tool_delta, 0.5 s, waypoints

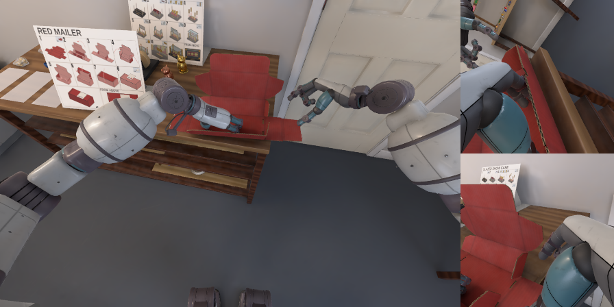R 239 454 488, -63 77 1, -14 -13 98, 63, tips 22 0 153, 21 113 156, 8 54 93. L -36 546 471, 9 91 40, -99 4 13, 102, tips 15 2 153, 28 -123 154, 6 -119 154. Base. Camera 1346, 0 84 54, 100 0 0

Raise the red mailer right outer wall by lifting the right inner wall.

R477498511519480437474t502521485i501486490m500501500 L504502514498501500501t506502500i502502501m500500500 B500500500
